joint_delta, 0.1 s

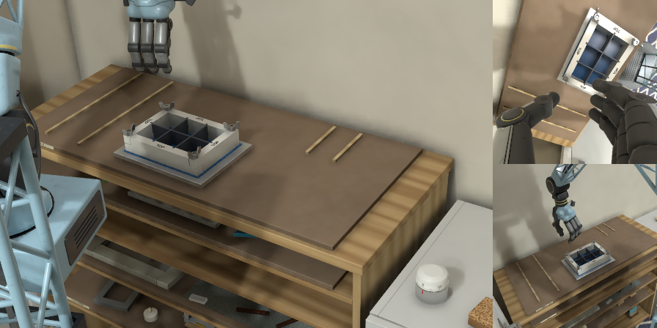R joints -15 34 -22 100 16 51 163, 725 -18 221, -3 0 -100, -100 -5 3, 54, tips 0 -39 176, 30 38 178, 0 38 178, -30 38 178. Torso joints 631. Camera -851 -687 1010, 80 25 -54, 25 -97 -6

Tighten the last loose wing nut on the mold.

R484471487502485533515506t500497500i500503500m500502500r500503500
